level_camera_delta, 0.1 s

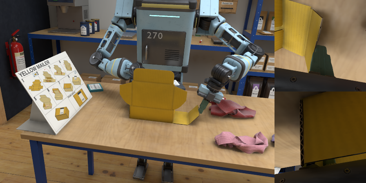R -8 545 1098, -11 80 -59, 98 0 -18, 9. L 330 518 1050, -33 94 1, 93 33 -16, 0. Base. Camera 571, 1 38 93, 100 -3 0

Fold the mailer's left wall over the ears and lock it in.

R500507500498501500493 L480496503501500508501 B500500500
